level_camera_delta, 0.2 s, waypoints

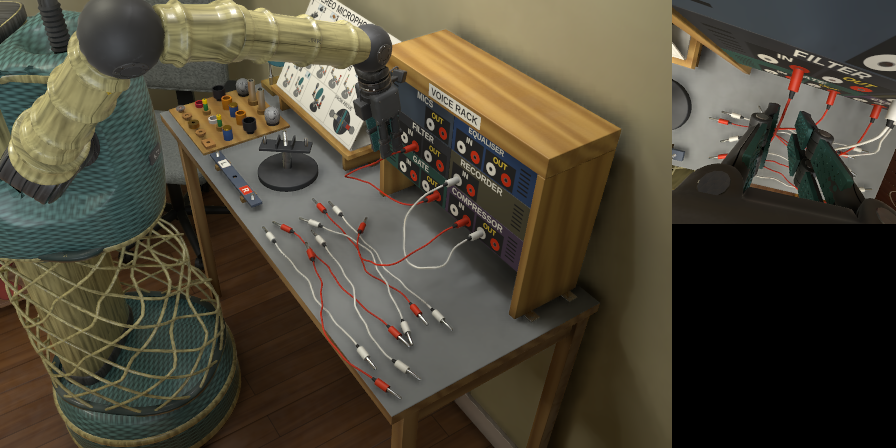R 86 777 1179, 17 98 11, 51 0 -86, 22. Camera 1827, -2 65 76, 100 3 0

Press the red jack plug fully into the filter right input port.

R502511501500500500500
